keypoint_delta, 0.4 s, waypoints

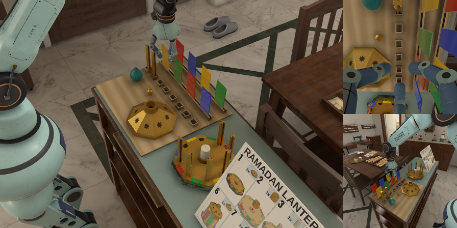R -23 855 1074, 0 100 -1, 100 0 1, 31, tips 0 -23 146, 20 12 147, -20 12 147. Base. Camera 1052, -1 74 67, 100 1 0

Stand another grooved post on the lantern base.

R447517582501500476495501530t500500500i500500500m500500500 B500500500
